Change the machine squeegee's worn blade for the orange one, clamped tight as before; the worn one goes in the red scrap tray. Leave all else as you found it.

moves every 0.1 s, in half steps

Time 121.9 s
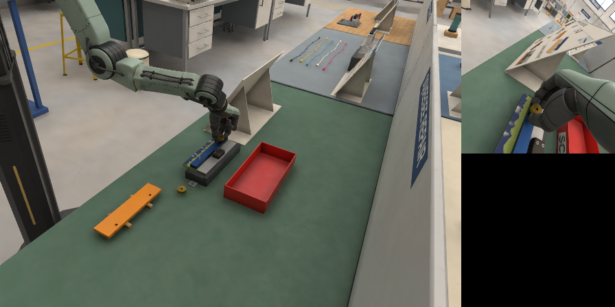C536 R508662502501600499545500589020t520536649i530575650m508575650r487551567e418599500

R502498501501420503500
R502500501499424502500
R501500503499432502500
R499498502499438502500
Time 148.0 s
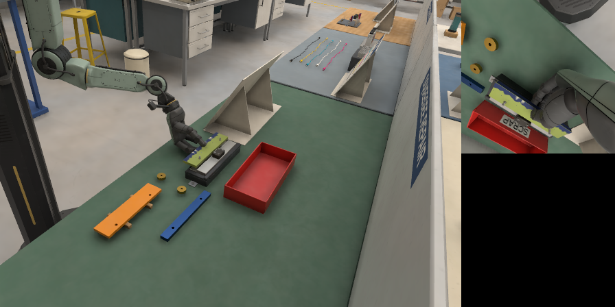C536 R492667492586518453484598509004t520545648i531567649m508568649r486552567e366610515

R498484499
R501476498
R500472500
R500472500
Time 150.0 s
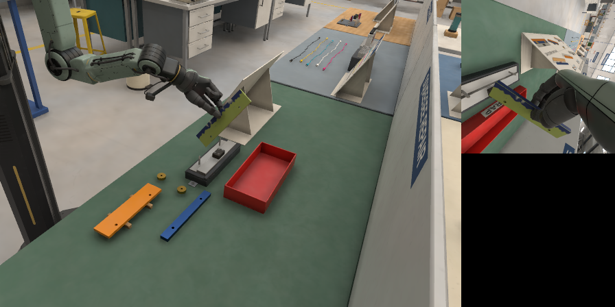C536 R506630486574554460536519591004t520545648i531567649m508568649r486552567e377610514

R569488469573546487500
R569498469569548487500
R567504468565552490500
R563506471560550491500
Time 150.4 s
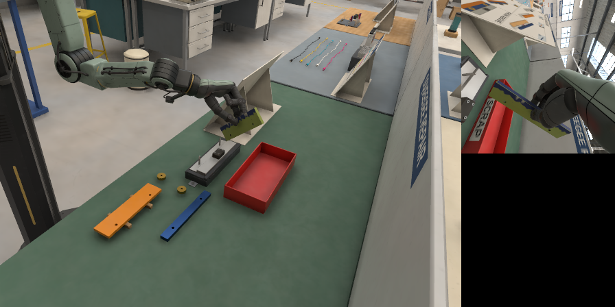C536 R521631479564569466568471568004t520545648i531567649m508568649r486552567e387609509

R555508474550546493500
R549510477543544494500
R543510481536540495500
R537508483530536497500
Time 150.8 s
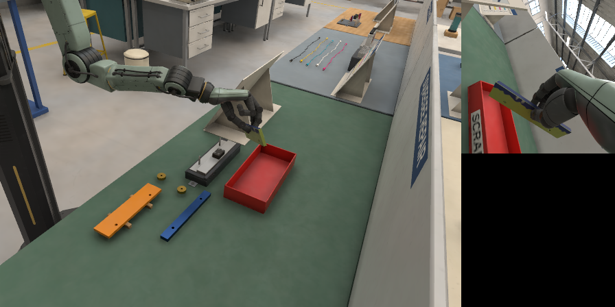C536 R531633474556578471582452530004t520545648i531567649m508568649r486552567e394608507

R536508486527532495500
R534508485524530496500
R531508486521528499500
R530508488521528499500
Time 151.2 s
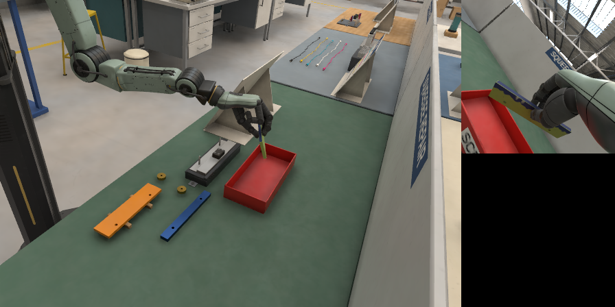C536 R539635470551582474585448501004t520545648i531567649m508568649r486552567e400606507

R529510487521528499500
R531512486518528500500
R532516485517530502500
R534518485517530502500
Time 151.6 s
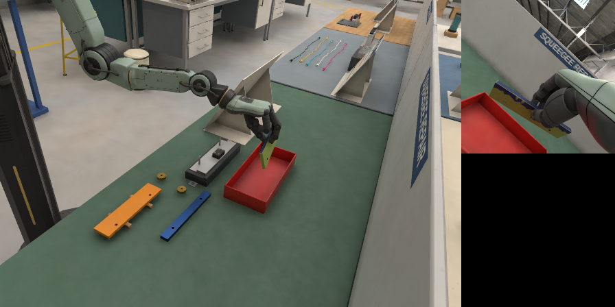C536 R546639467545586477582450474004t520545648i531567649m508568649r486552567e409603506

R534526485515526501500
R532538485511520501500
R528542489506512501500
R519536494
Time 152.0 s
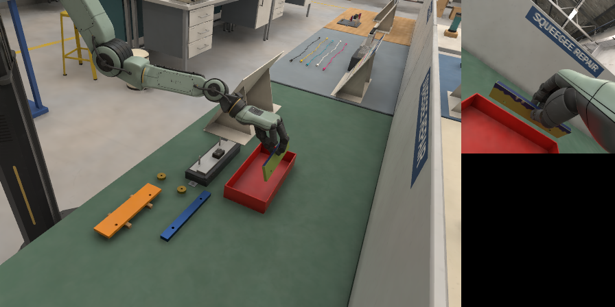C536 R552647464542588479578453459004t520545648i531567649m508568649r486552567e419599504

R508524497
R503510499
R499500502500500500500t503525490i497489496m499492497
R497500501
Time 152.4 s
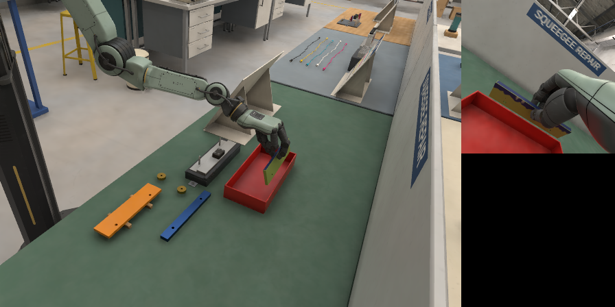C536 R553650464542588479578453459004t520545648i531567649m508568649r486552567e421598504

hold
hold
R500516500
R500534500t503520493i498491497m500494498
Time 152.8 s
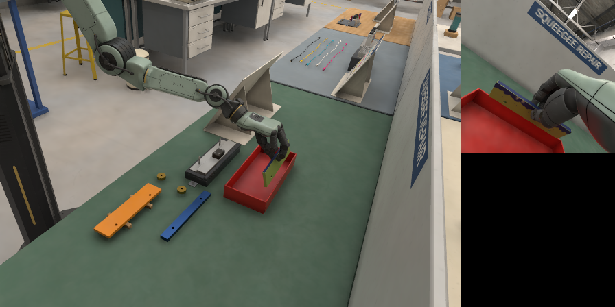C536 R553653464541588479578453459004t520545648i531568649m508568649r486552567e421597504

R500548500t503517494i498493497m500495498
R500552500t502515495i499494498m500496499
R500544500t502513496i499494498m499497499
R499532502t502512496i499495498
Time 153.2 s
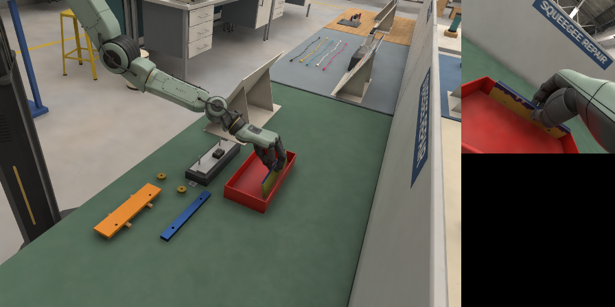C536 R553663464542588479578453459005t520545648i530568650m508569650r486552567e425595503

R499518502t502511497m500497499
R499510502t502510497i499495499
R500506500i499496499m500498499
R500506500t501510497
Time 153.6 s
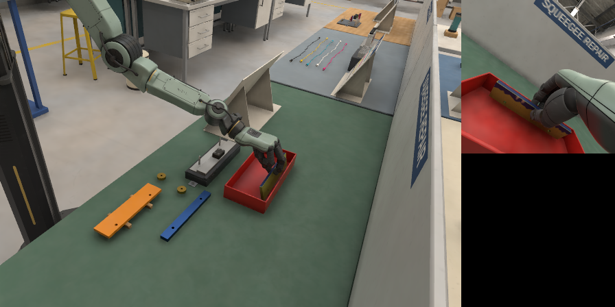C536 R553666464542588479578453459005t520545648i530569650m508569650r486552567e427594503

R500508500
R497508501t501509497
R494504504499500497500
R489504504497500496500i500496499
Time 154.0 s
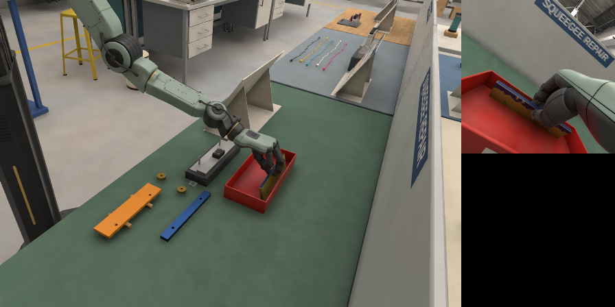C536 R552667464543588478578452460005t520545648i530569650m508569650r486552567e427594503

R487506505496502494500
R486508506496502494500
R488510507496500494500
R490510506496500494500
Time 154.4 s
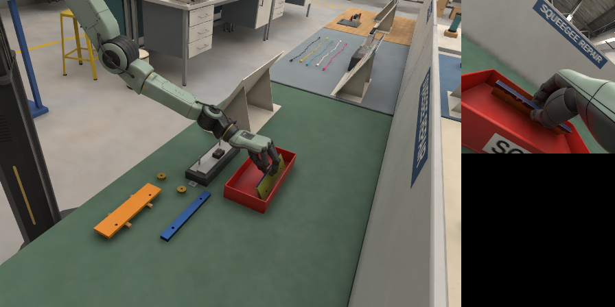C536 R550668465547585475575447461005t520545648i531569650m508569650r486552567e424596504

R490508506
R493508505499498497500
hold
hold
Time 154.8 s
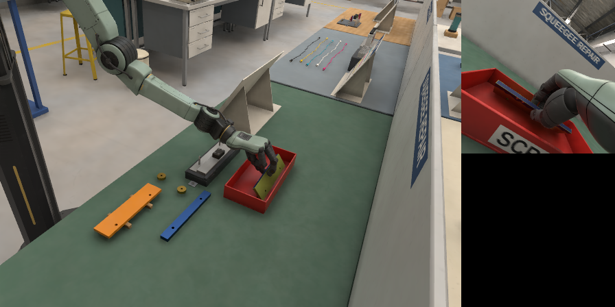C536 R548669466549584475574445462005t520545648i531569650m508569650r486552567e423597504

hold
Rt500504499i500498499m500499500
R500500500t500499500i500499500m500499500
Ri500501500m500501500
R503498499
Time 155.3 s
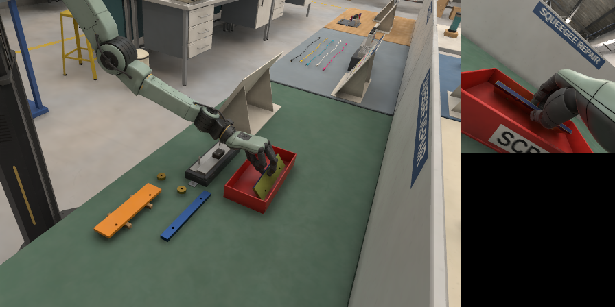C536 R548669466549584475574445461008t520543649i531569650m508569650r486552567e422597504

R503496499t500500499i500502500m500502500
R500492500i500502500m500502500
R500488500t500495500i500505500m500505500r500500501
R500484500t500490500i500508500m500508500r500498505
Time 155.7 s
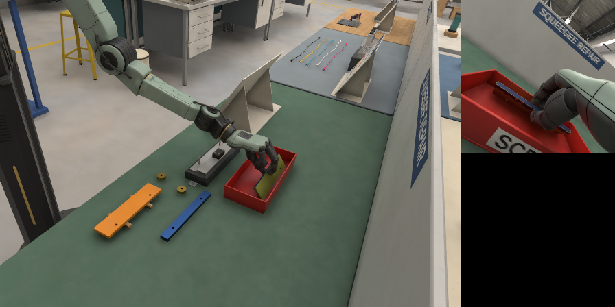C536 R549668466548584475574445462011t520542648i531572650m508572650r486552567e422597505

R500474500t500485500i500510500m500511500r500499506
R498468499t500483500i500511500m500512500r500499506
R498462499t500485500i500511500m500512500r500499506
R496460498500502500500i500511500m500511500r500498505
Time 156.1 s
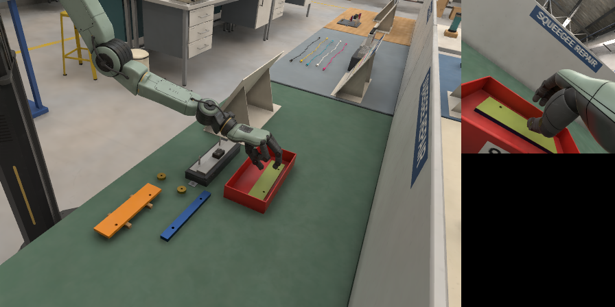C536 R549662466548584475574446461039t519526648i531583650m508584650r486551574e418599505

R490460497t500492500i500511500m500511500r500498505
R476458490499500502500t500496500i500508500m500507500
R459458484
R440466477496500503500
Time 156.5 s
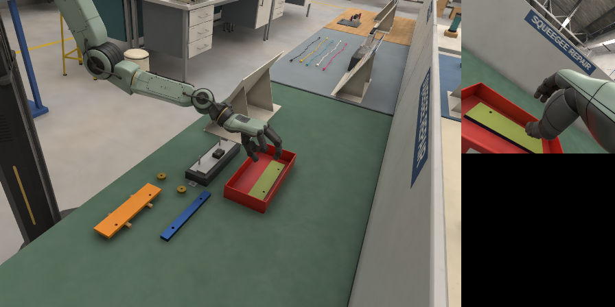C536 R543652464547584475575446461061t519516648i531596650m508596650r487548579e409603506

R420480468496502505500
R406490460496502505500
R400498458496502505500
R400502458496502505500
